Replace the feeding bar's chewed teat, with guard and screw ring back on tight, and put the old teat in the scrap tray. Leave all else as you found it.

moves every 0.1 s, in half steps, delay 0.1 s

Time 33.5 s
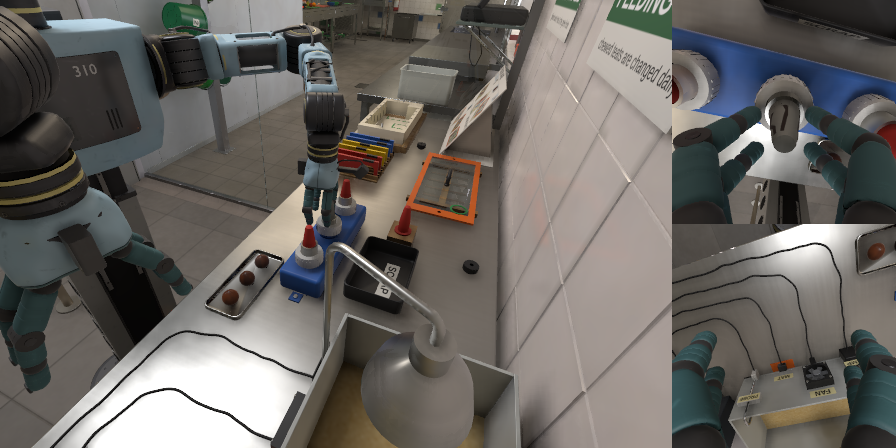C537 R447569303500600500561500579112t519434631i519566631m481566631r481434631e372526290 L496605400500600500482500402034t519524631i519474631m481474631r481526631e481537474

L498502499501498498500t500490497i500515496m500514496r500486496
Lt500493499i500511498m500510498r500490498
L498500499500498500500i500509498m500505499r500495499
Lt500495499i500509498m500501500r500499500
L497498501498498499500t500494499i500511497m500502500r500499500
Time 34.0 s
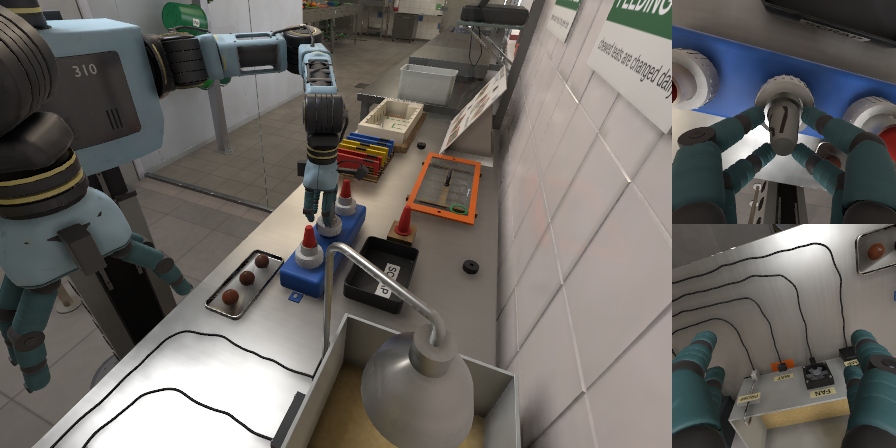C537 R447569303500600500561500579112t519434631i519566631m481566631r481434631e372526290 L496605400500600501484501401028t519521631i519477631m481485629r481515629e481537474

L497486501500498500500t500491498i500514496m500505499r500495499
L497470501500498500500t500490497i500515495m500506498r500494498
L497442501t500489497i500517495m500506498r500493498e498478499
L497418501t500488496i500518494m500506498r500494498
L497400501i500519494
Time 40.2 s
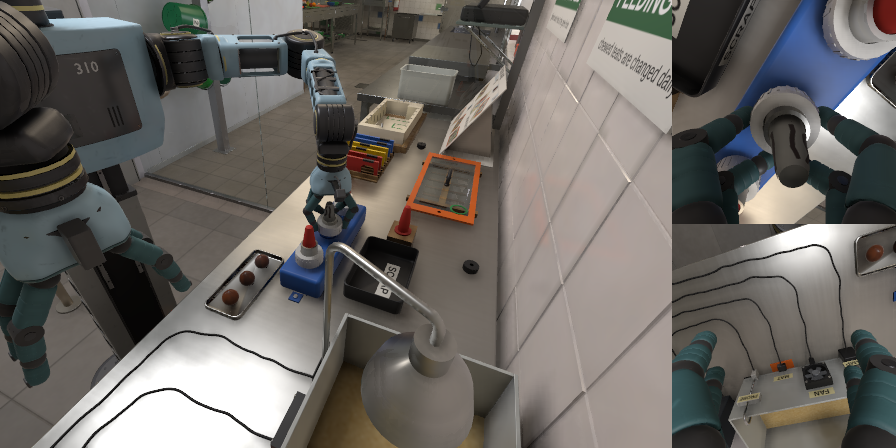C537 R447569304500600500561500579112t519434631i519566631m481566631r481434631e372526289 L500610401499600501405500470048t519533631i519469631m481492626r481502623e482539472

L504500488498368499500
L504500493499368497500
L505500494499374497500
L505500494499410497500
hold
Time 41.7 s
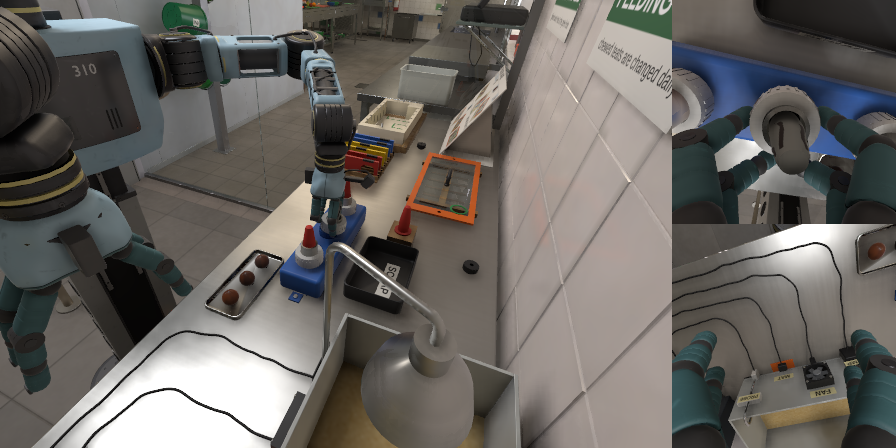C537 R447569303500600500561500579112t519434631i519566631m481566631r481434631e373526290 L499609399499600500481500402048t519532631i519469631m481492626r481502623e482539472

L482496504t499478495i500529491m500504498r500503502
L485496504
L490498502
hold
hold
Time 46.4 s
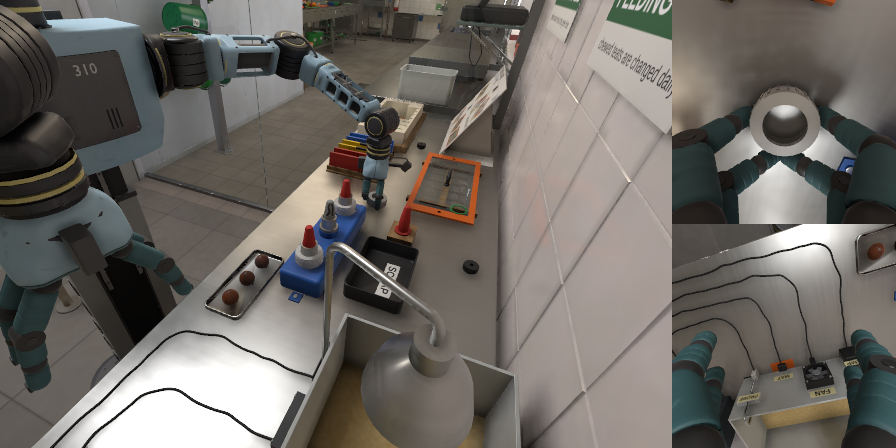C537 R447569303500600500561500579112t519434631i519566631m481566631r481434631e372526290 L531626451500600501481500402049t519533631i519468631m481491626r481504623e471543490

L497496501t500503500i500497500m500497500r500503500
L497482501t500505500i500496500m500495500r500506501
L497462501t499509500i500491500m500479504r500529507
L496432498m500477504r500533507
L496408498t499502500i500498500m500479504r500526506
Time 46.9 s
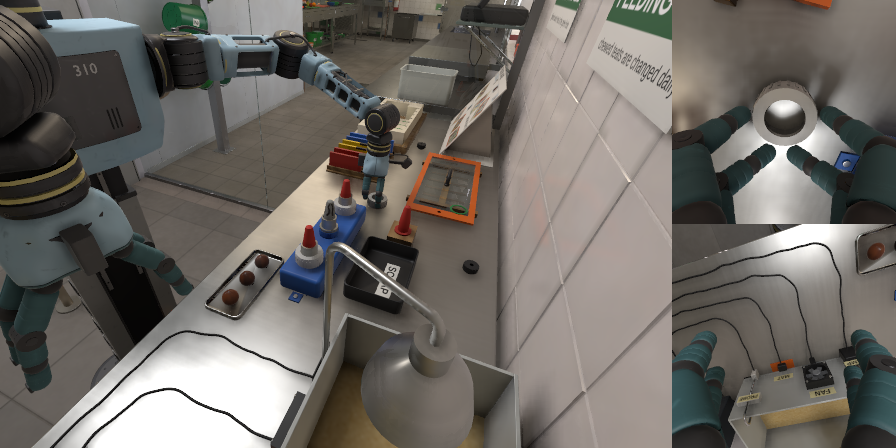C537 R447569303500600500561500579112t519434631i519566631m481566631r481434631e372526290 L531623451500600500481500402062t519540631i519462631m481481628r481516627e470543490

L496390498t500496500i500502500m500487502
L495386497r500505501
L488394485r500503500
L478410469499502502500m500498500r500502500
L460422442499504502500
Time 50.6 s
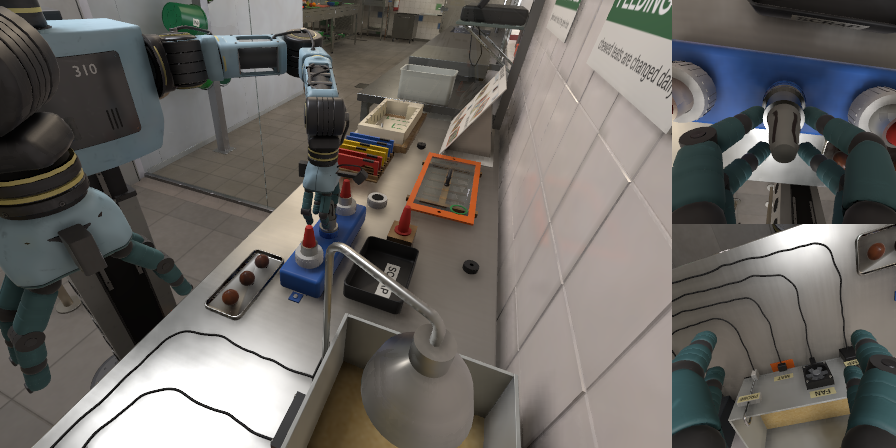C537 R447569303500600500561500579112t519434631i519566631m481566631r481434631e372526290 L496607400499600501472500404029t519522631i519477631m481481630r481520630e481539474

L498498499500498500500t500488496i500518494m500510496r500490497
Lr500496499
L497486501498498499500t500489497m500501500
L497470501i500517494
L497446501t500490497i500516495m500499501r500501500
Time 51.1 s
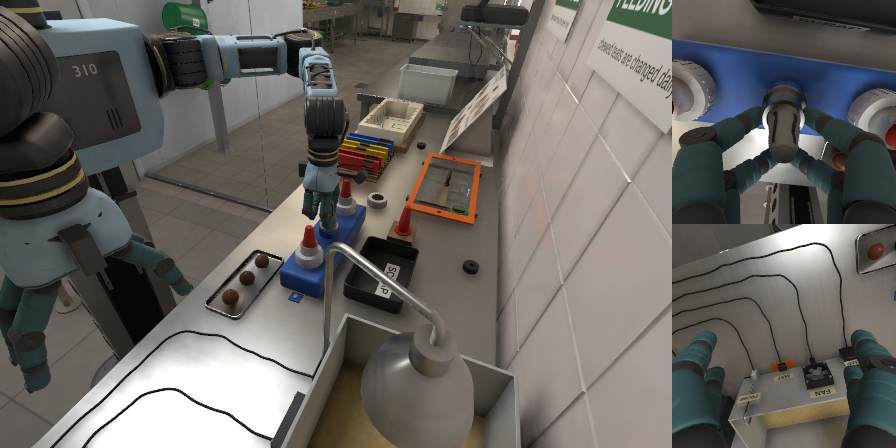C537 R447569303500600500561500579112t519434631i519566631m481566631r481434631e372526290 L496606400500600501474500403027t519521630i519478631m481493626r481508627e481539474

L497428501e498476499
L498412499t500491498i500515496m500499501r500502501
L500408500
L512420504
L529440508t500492498i500514496m500499501
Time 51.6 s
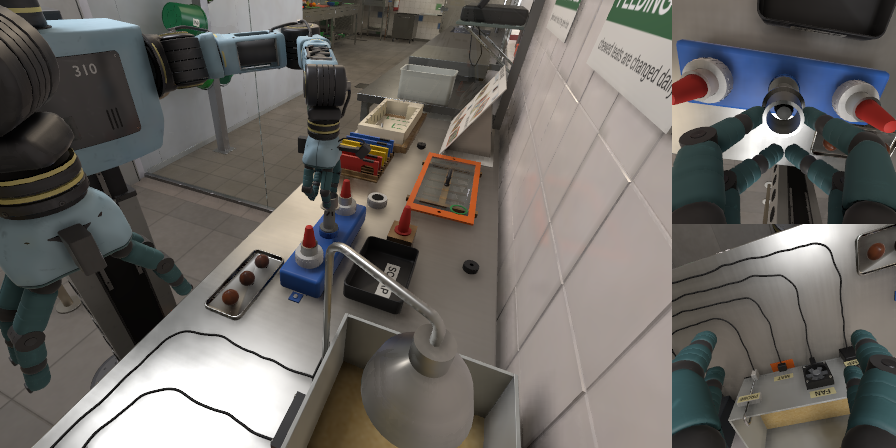C537 R447569303500600500561500579112t519434631i519566631m481566631r481434631e372526290 L496592400500600500474500403028t519521631i519478631m481492627r481509627e480535476

L557464515502502501500i500513496m500498501r500502501
L581484521t500493498i500512497m500497501r500503501
L601504526i500511497m500497501r500504501
L611516529501502498500t500494499m500497501
L616524532i500511497
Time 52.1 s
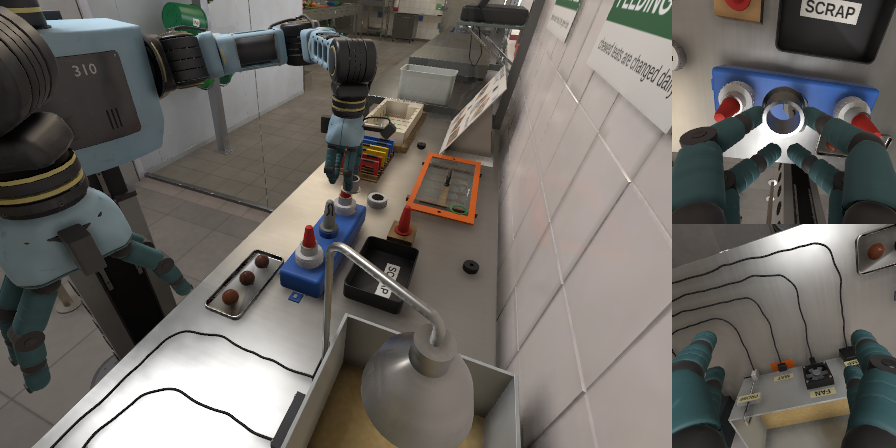C537 R447569303500600500561500579112t519434631i519566631m481566631r481434631e372526290 L509584403499600500473500404028t519521631i519477632m481490628r481511628e480533474

L615530533499504497500t500493498m500499500
L608530530e514500462
L597530526
L577524521502502496500
L558518518i500512496m500501499r500499500
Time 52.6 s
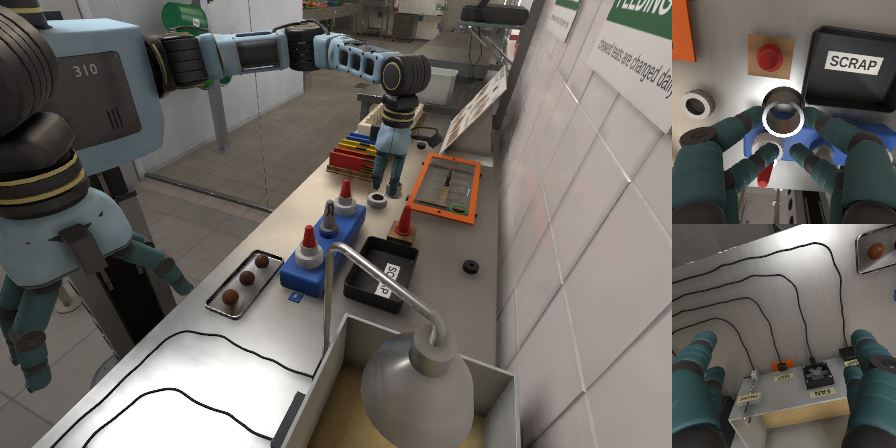C537 R447569303500600500561500579112t519434631i519566631m481566631r481434631e372526290 L533590409498600500472499404028t519521631i519477632m481488629r481513628e483534468

L533510510i500513496r500498500
L515504505
Lt500492498m500501500
hold
hold
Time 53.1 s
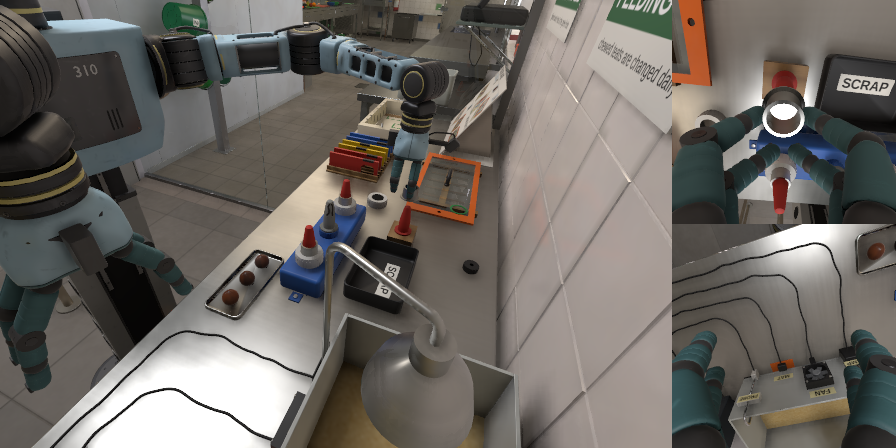C537 R447569303500600500561500579112t519434631i519566631m481566631r481434631e372526290 L541593411499600500471500404028t519521631i519478631m481489628r481511628e484535463

L496518500t500493498
L496538500i500512496m500499500r500501500
L497560501
L497572501i500511496r500502500
L497578501i500511497r500501500
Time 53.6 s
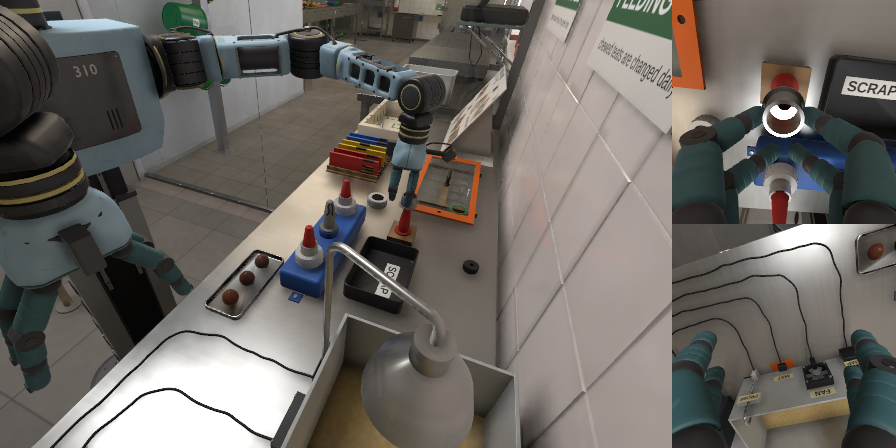C537 R447569303500600500561500579112t519434631i519566631m481566631r481434631e372526290 L541600411499600501471500404028t519521631i519478631m481489628r481512628e485537463

L496576500i500513497r500499500
L496566500t500492497i500514496m500502499r500498499
L496554500r500497499
L497534501
Lt500491498i500515495m500502500
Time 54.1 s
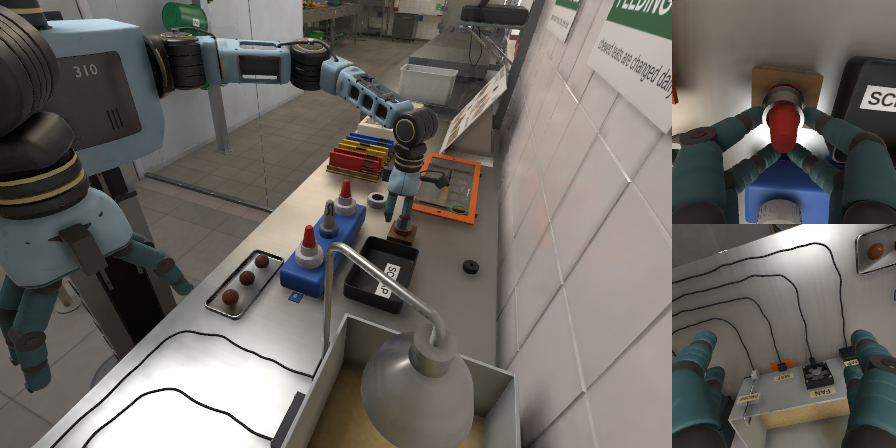C537 R447569303500600500561500579112t519434631i519566631m481566631r481434631e372526290 L541615411499600501471500404028t519521631i519477631m481490627r481511628e485542462

Lt500490497i500517494m500503499r500497499
hold
Lt500490497r500498499
Lt500491497i500515495m500499500r500501500
Lt500495499i500508498m500499500r500501500
Lt500499500i500500501
Lt500502500i500498500m500498500r500502500
L496498500500498500500t500504500i500496500m500496501r500504501
Lt500506500i500494499m500488502r500512502
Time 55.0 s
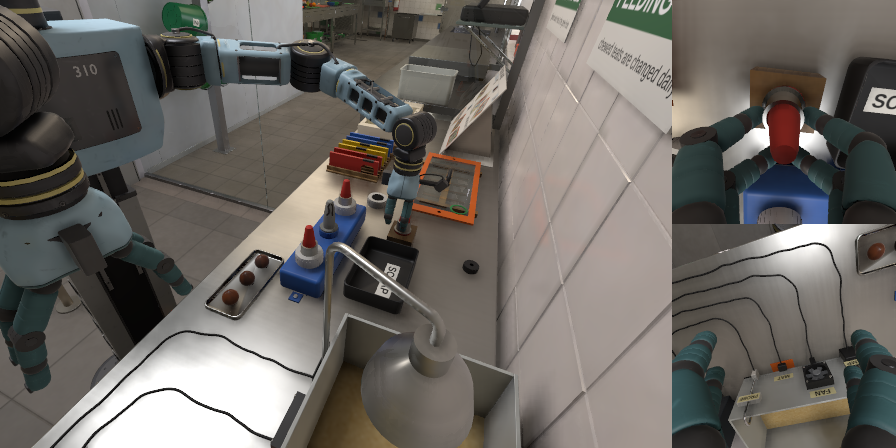C537 R447569303500600500561500579112t519434631i519566631m481566631r481434631e372526290 L541616411500600500471500404030t519522631i519476632m481491627r481509627e485543461

Lt500506500m500486503r500513503
L498488499500498500500t500502500i500499500m500487503r500513503
L498472499i500501500m500491502r500509502
L498448499e500478504
L496424500m500496501r500503501e496470507
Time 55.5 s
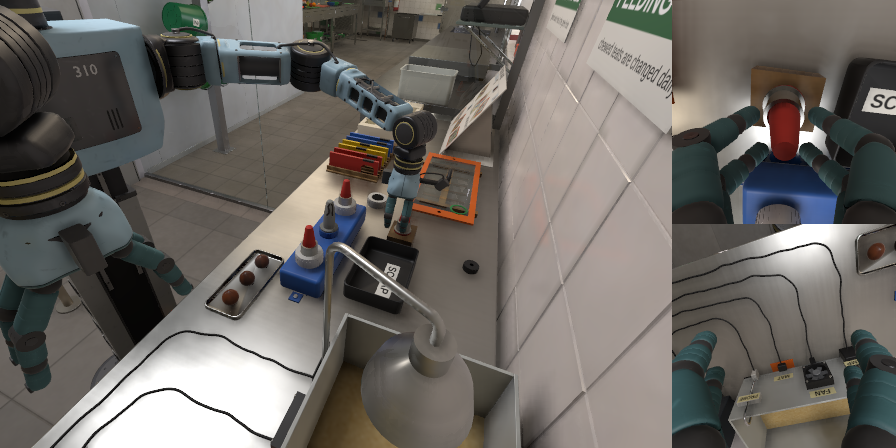C537 R447569303500600500561500579112t519434631i519566631m481566631r481434631e372526290 L541614411499600501472500404040t519528631i519472631m481477630r481524630e485543461

L491412500e499470506
L481414497500500500500e497474510
L462422490r500501500e494474517
L435430483
L409438476
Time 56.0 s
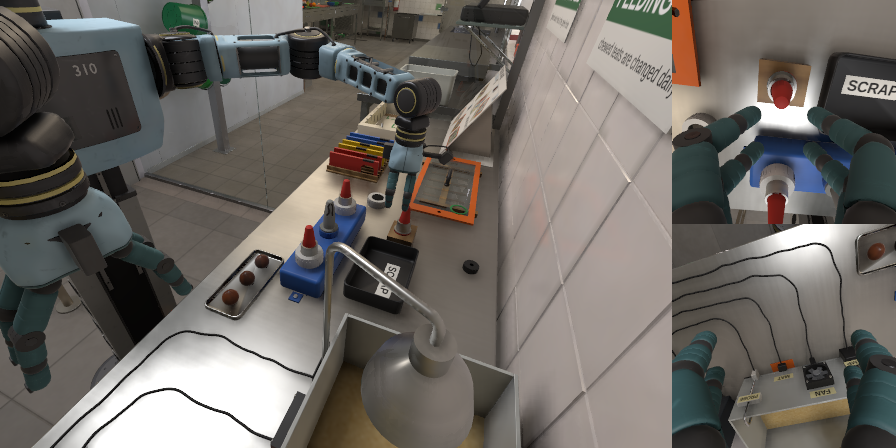C537 R447569303500600500561500579112t519434631i519566631m481566631r481434631e372526290 L539598411500600500472500404039t519528631i519473631m481473631r481527631e484536465

L388448473500502500500
L378458470
L372466469
L374476470501502503500
L378488470
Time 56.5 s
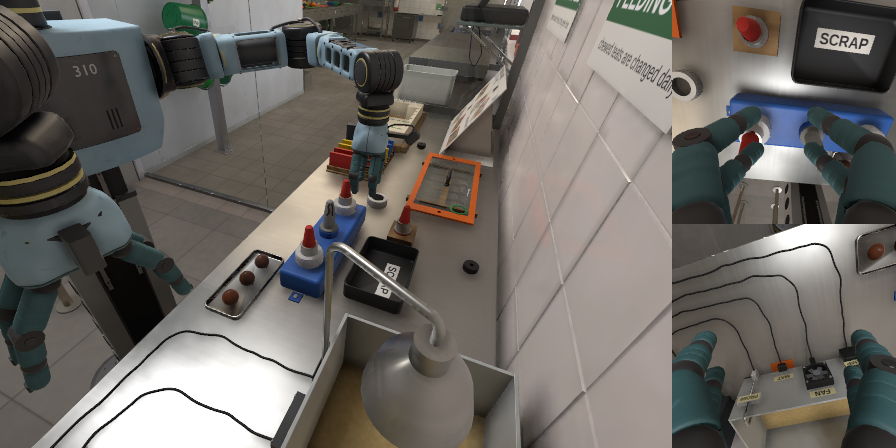C537 R447569303500600500561500579112t519434631i519566631m481566631r481434631e372526290 L517587405501600500472500404039t519528631i519473631m481473631r481527631e481534474

L396506475
L419524479
L446544486e503504495
L471566495
L489572499
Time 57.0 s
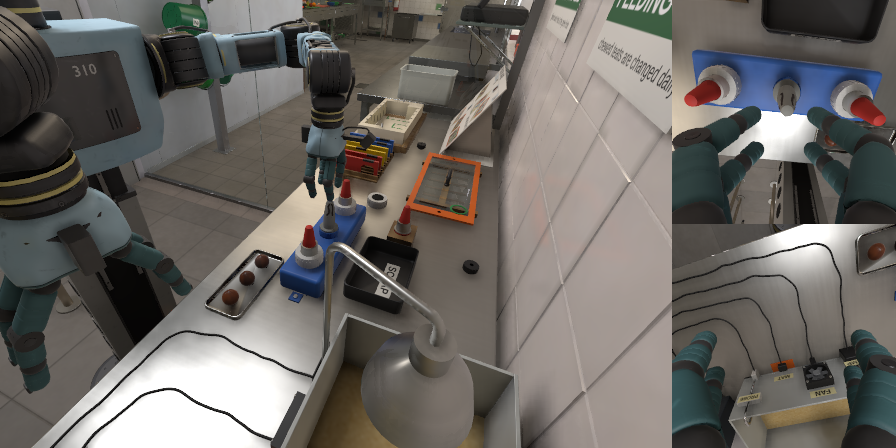C537 R447569303500600500561500579112t519434631i519566631m481566631r481434631e373526290 L497589400501600501471501404039t519528631i519473631m481473631r481527631e480535475

L495566502
L497546501
hold
L497508501
hold
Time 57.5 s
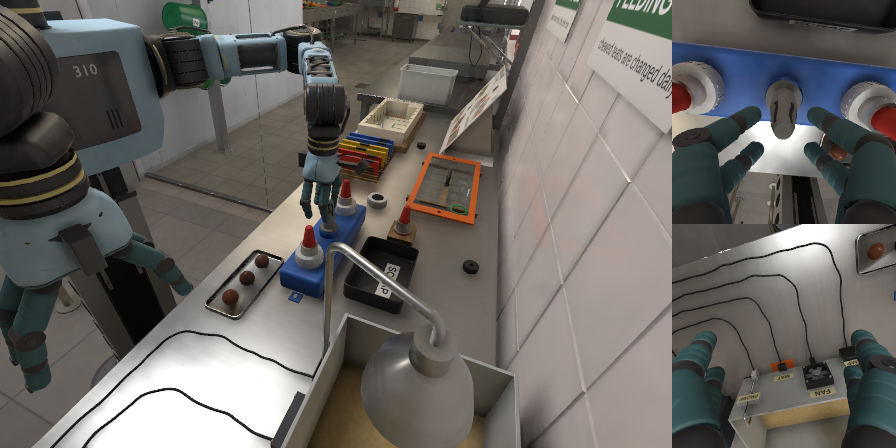C537 R447569303500600500561500579112t519434631i519566631m481566631r481434631e372526290 L496601400500600501471501404039t519528631i519473631m481473631r481527631e480537475

hold
hold
Lt500488500i500512500m500512500r500488500
hold
L498498499500498500500t500488500i500512500m500512500r500488500
Lt500497499i500506498m500505498r500495498
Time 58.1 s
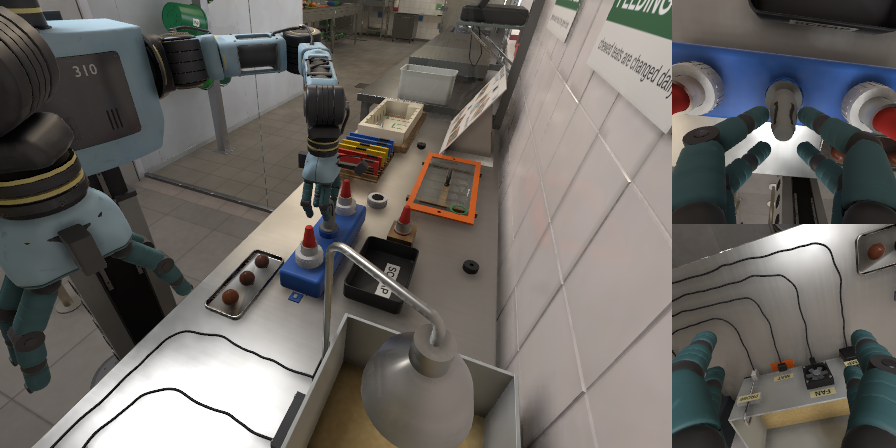C537 R447569303500600500561500579112t519434631i519566631m481566631r481434631e372526290 L496602400500600500471500404021t519518631i519481632m481482631r481518631e480537475

Lt500495498i500510496m500507497r500493497
L497500501500498500500t500493496i500514494m500510495r500490495
Li500512495
L497496501t500491497i500513496m500507498r500493498
L497484501t500492498
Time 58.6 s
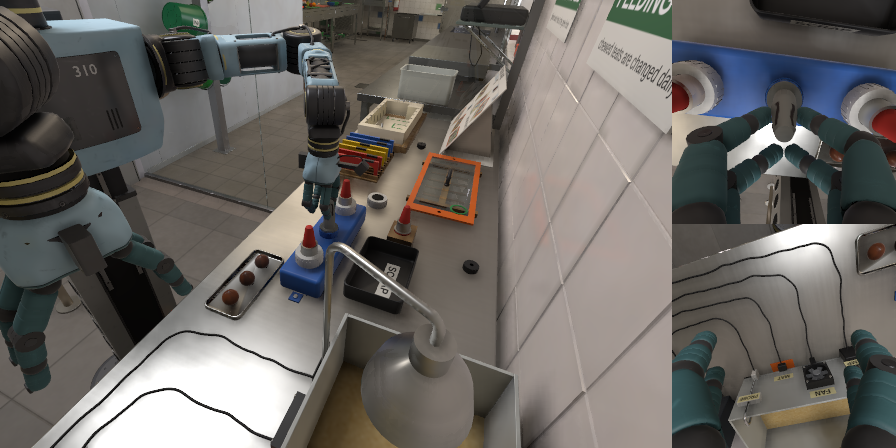C537 R447569303500600500561500579112t519434631i519566631m481566631r481434631e372526290 L496602400500600501472500404017t519516630i519484630m481493627r481508627e480537475

L497466501
L500448500
L504438496
L520442483
L538454470
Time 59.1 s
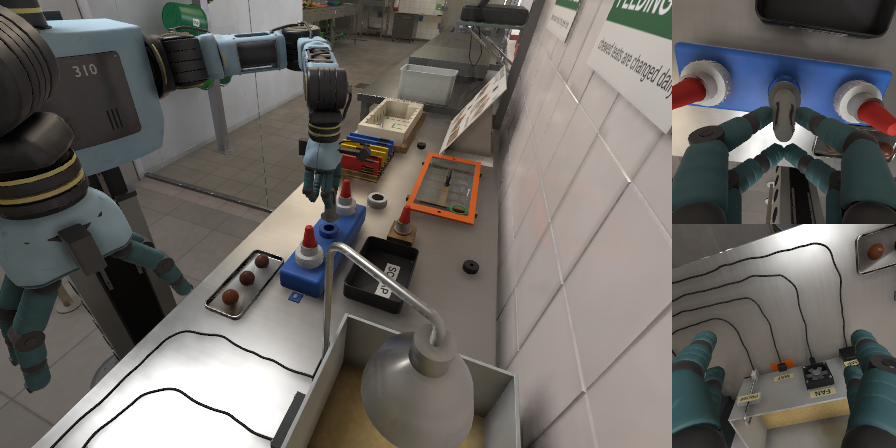C537 R447569303500600500561500579112t519434631i519566631m481566631r481434631e372526290 L497593400500600500473500404015t519516630i519484631m481493627r481507628e480536475

L562476453e523482440
L580494439500502500500e527484420
L591514431e526490408
L593528431499502497500
L583540437
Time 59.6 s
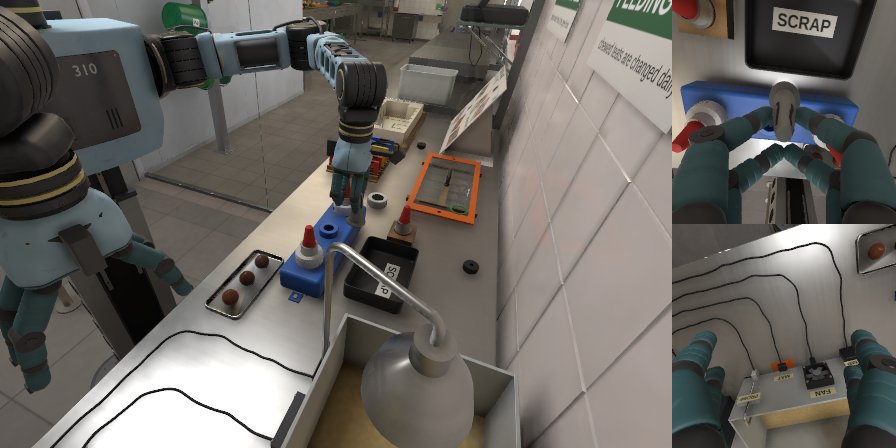C537 R447569303500600500561500579112t519434631i519566631m481566631r481434631e372526290 L512590389498600501472500404015t519515630i519485631m481493627r481507628e485532462

L572548447499502497500
L550554463
L530550477
L513536491
hold
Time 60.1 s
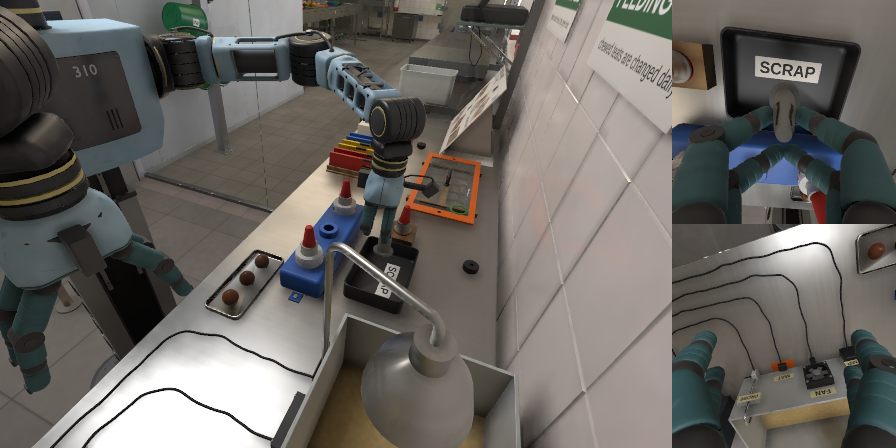C537 R447569303500600500561500579112t519434631i519566631m481566631r481434631e372526290 L524600379499600501471500404014t519515630i519485631m481493627r481507628e487536446

L499506502499500497500
hold
hold
hold
L497514501
L497532501
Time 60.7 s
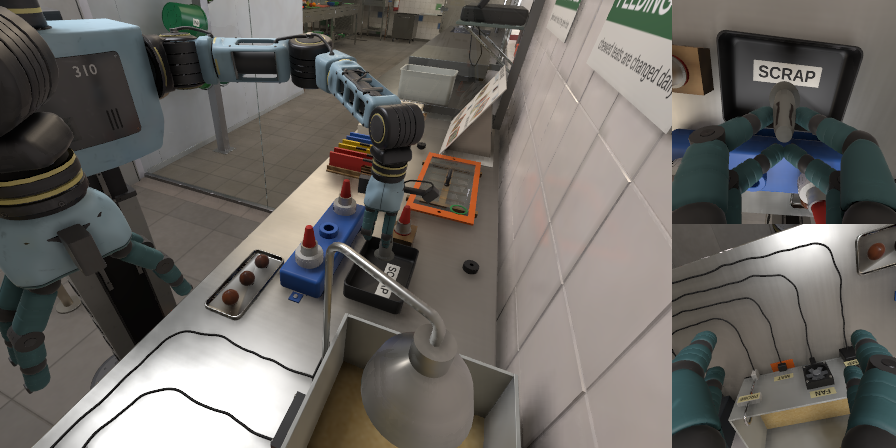C537 R447569303500600500561500579112t519434631i519566631m481566631r481434631e372526290 L525602379500600500471500404014t519515630i519485631m481493627r481507628e487537445

L497550501
L497558501
L497554501
L497544501
L497526501
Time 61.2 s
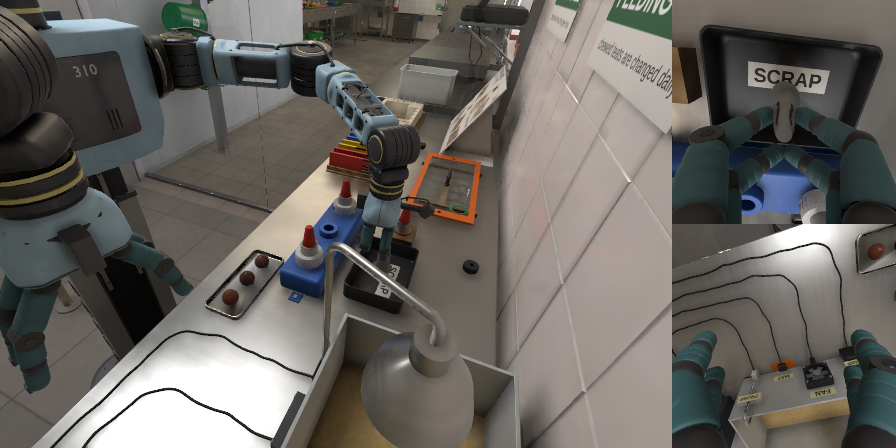C537 R447569303500600500561500579112t519434631i519566631m481566631r481434631e372526290 L525612379499600500471500404014t519515630i519485631m481493627r481507628e487541444

hold
hold
hold
Lt500495498i500509496m500502499r500498499
Lt500498500i500503499m500501500r500499500
L497498501500498500500t500501500i500499500m500499500r500501500
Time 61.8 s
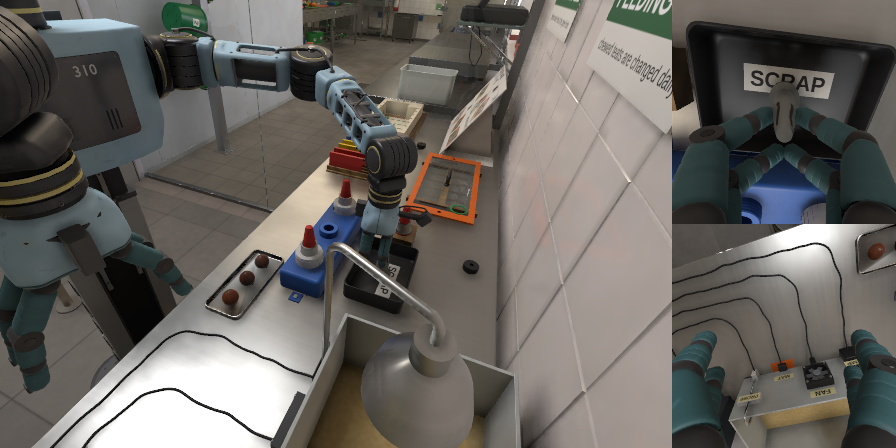C537 R447569303500600500561500579112t519434631i519566631m481566631r481434631e372526290 L525615379500600500471500404014t519516630i519485631m481493627r481507628e487543444

Lt500503500i500497500m500497500r500503500
L497498501500498500500t500505500i500495500m500495500r500505500
L497496501500498500500t500510500i500490500m500486502r500513502
L497480501i500492500m500486503r500514503e502486496
L497458501t500505500m500487502r500512502
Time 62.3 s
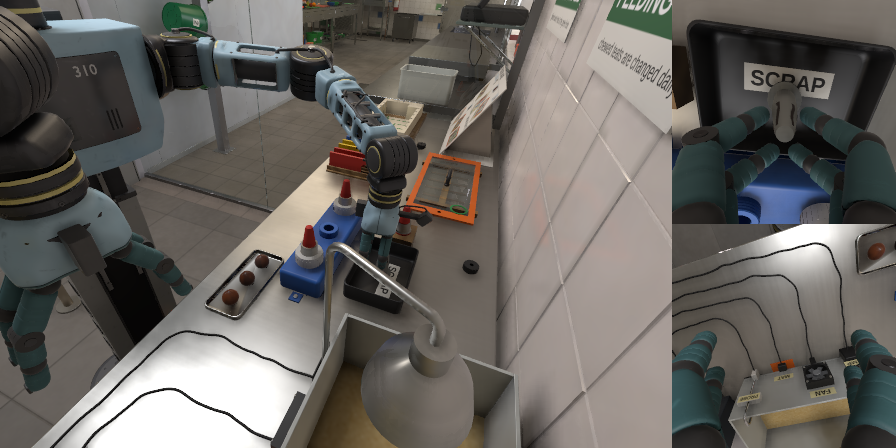C537 R447569303500600500561500579112t519434631i519566631m481566631r481434631e372526290 L525615379500600500472500404029t519523631i519478631m481486629r481514629e487543444

L500434504m500492502r500508502
L502420510
L513420531r500503501
L527428558
L541442588500502500500m500499500
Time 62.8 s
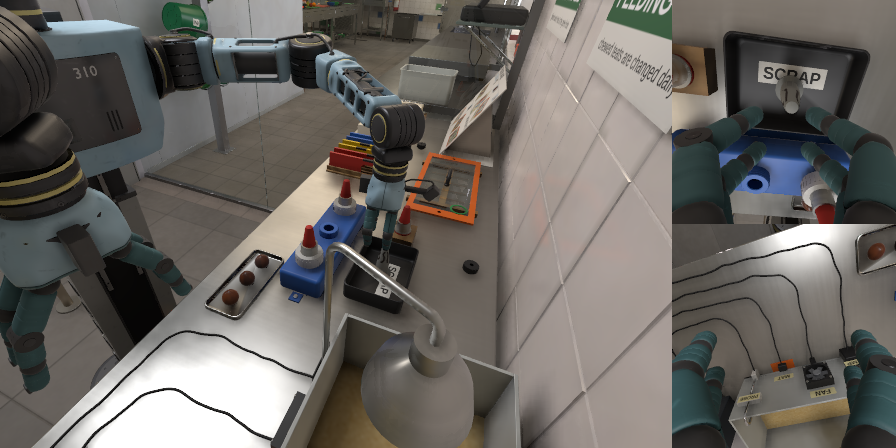C537 R447569303500600500561500579112t519434631i519566631m481566631r481434631e372527290 L526601382500600500472500404036t519526631i519474631m481475631r481525631e487537447

L550454606e493486559
L555472617e491494558
L553488616e490496551
L544512599
L533534573503502499500
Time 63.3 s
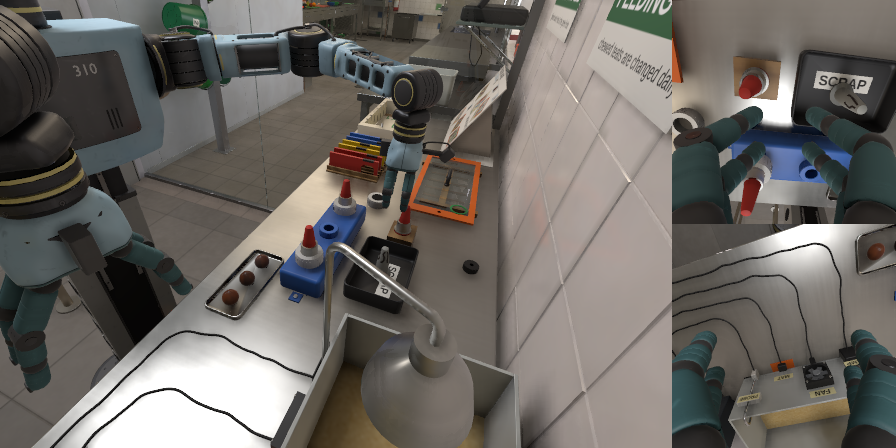C537 R447569303500600500561500579112t519434631i519566631m481566631r481434631e372526290 L537594404500600500471499404036t519526631i519474631m481475631r481525631e485535460

L519558543
L507574521
L499574506
L497560501
L496536500
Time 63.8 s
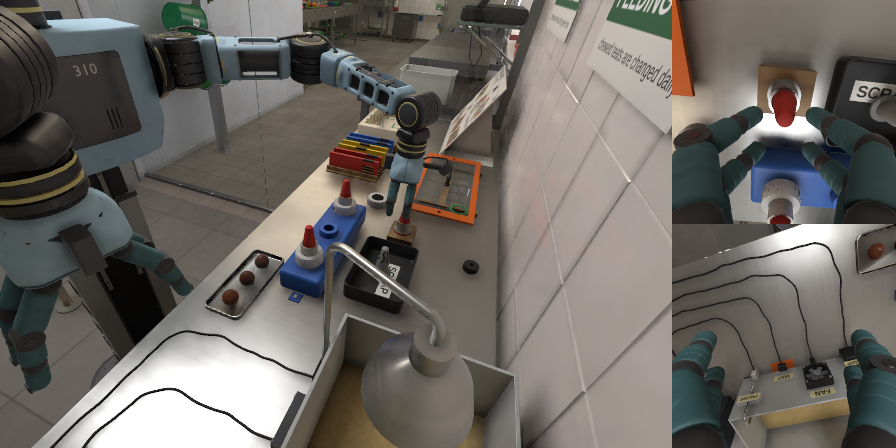C537 R447569303500600500561500579112t519434631i519566631m481566631r481434631e372526290 L541607411500600501471501404036t519526631i519474631m481475631r481525631e485539463

L496516500
hold
hold
hold
L498498499t500489500i500512500m500511500r500489500
L498498499500498500500
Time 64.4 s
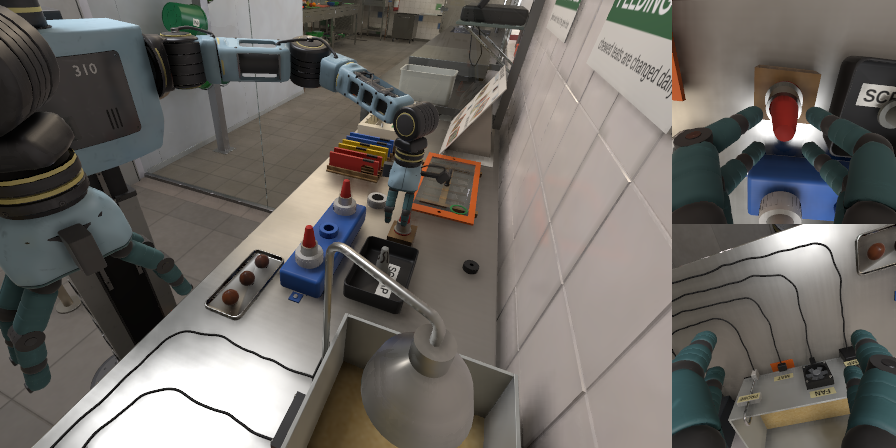C537 R447569303500600500561500579112t519434631i519566631m481566631r481434631e372526290 L541611411500600501471501404036t519526631i519474631m481475631r481525631e485541462

L498498499t500492500i500508500m500508500r500495500
Lt500498499i500505498m500505498r500494498
L498498499500498500500t500496498i500509496m500508497r500491496
Lt500493497i500512495m500510495r500488495
L497498501498498499500
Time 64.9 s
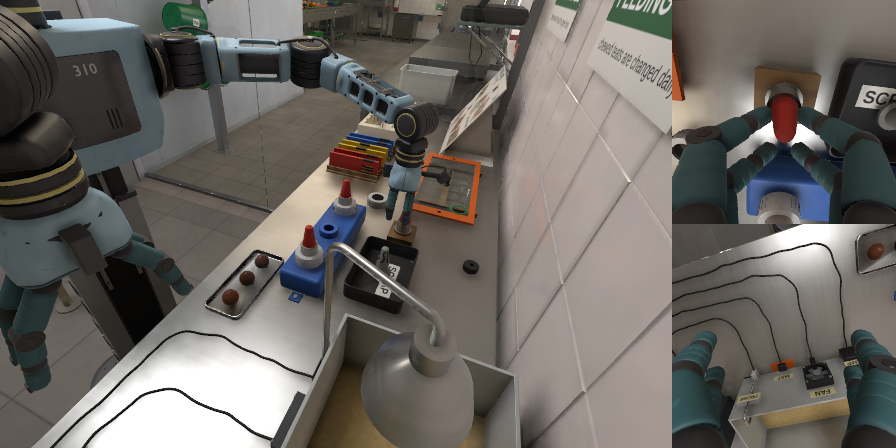C537 R447569303500600500561500579112t519434631i519566631m481566631r481434631e372526290 L541611411500600501472501404019t519518630i519483630m481487629r481512629e485541462

L496494500498498499500t500492498i500512496m500507498r500493498
L496482500m500504499r500497499
L496466500
L494446499r500497499
L489434499
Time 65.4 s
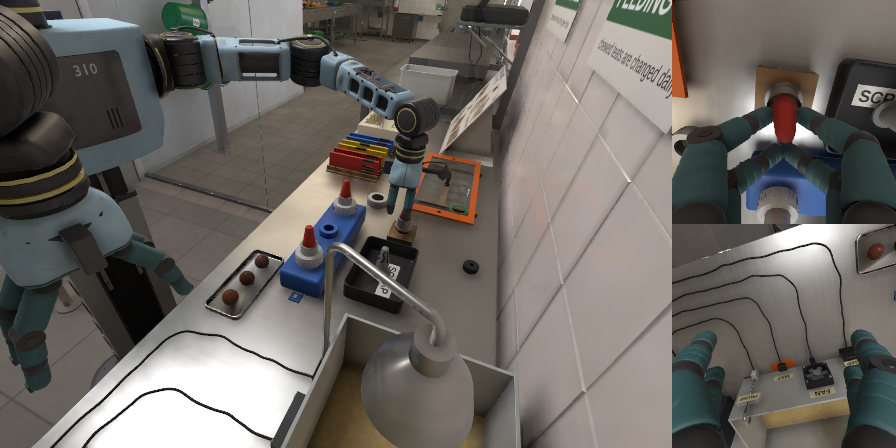C537 R447569303500600500561500579112t519434631i519566631m481566631r481434631e372526290 L541608411500600500473500404016t519516630i519484630m481493627r481506627e485540463

L470430494
L445434486502502501500t500492497i500512496m500504499r500496499e491474522
L418440481502504501500e489478530
L398448476e485478535
L384458473500504500500
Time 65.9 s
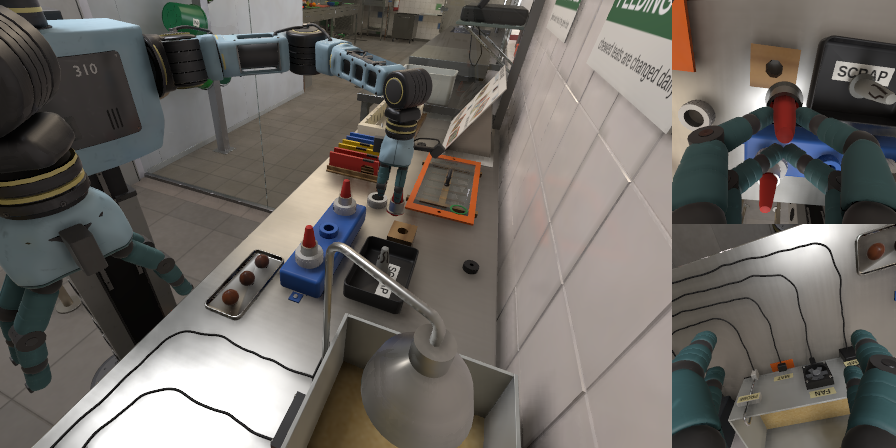C537 R447569303500600500561500579112t519434631i519566631m481566631r481434631e372526290 L532594409500600500472500404015t519516630i519485630m481493628r481506628e483536468

L378468472499504502500
L376476471501506503500
L378486472
L390498474501504503500
L404512476499504502500
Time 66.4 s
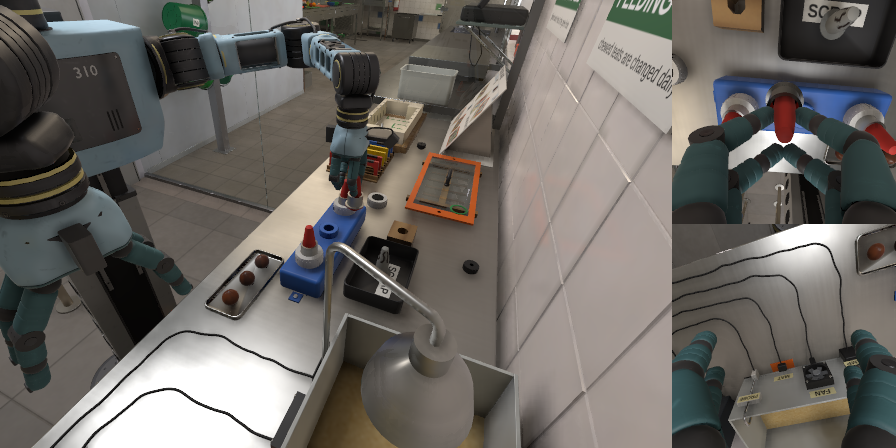C537 R447569303500600500561500579112t519434631i519566631m481566631r481434631e373527290 L507589403501600501468501405014t519516630i519485630m481493628r481506628e480534475

L432526484
L458532490
L479526496
hold
hold
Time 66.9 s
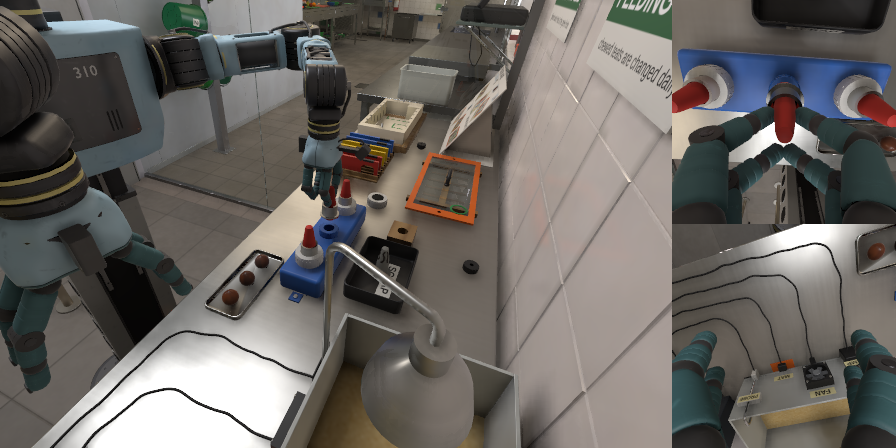C537 R447569303500600500561500579112t519434631i519566631m481566631r481434631e373527290 L496594400500600500467500406014t519515630i519485630m481493628r481506628e480536475

hold
hold
L497508501
L499516502
L499524502
L499524502
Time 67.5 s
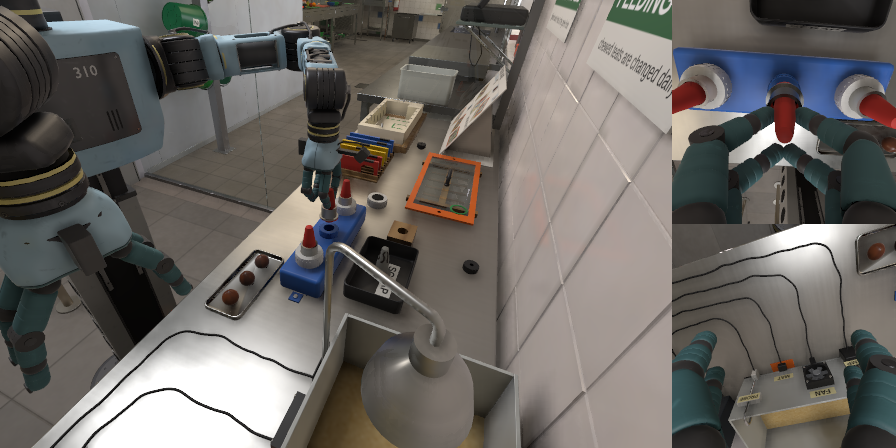C537 R447569303500600500561500579112t519434631i519566631m481566631r481434631e373527290 L496595401500600500467500406014t519515630i519485630m481493628r481506628e480536475

L497522501
L497520501
L497518501
L498516499
L498510499
